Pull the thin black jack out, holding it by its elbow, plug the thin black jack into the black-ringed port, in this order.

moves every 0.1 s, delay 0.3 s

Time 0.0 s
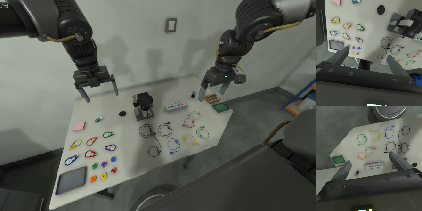C546 R561580348500600500408500461110e610487314 L441580346500600500592500539110e413504291

hold
R500497500 L500497500
R500490500e500491500 L500491500e500491500
R500481500e500482500 L500482500e500482500
R500474499e500475499 L500474499e500475499
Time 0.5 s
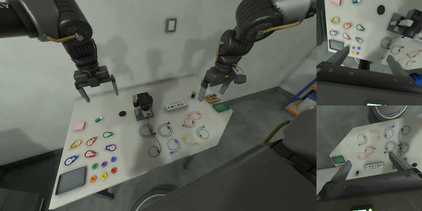C546 R561580348500600500408500461110e610487314 L441580346500600500592500539110e414504291

R500473499e500475498 L500472499e501474499
R500474499e500476499 L500473499e501475499
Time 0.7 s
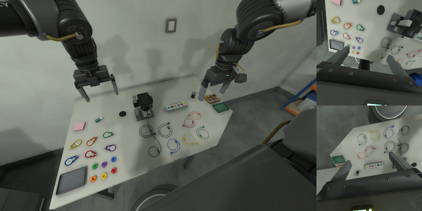C546 R561580348500600500408500461110e610488313 L441580346500600500592500539110e414505290

R499475500e499476500 L500475500e500476500
R500480500e500478502 L499480500e499479501
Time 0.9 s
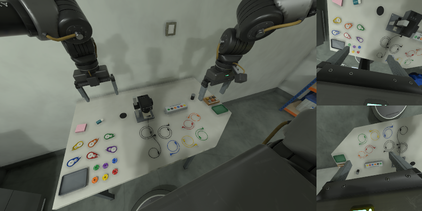C546 R562579348500600500408500461110e610488313 L441579346500600500592500539110e414504291

R500487500e500483504 L499487500e498484501
hold
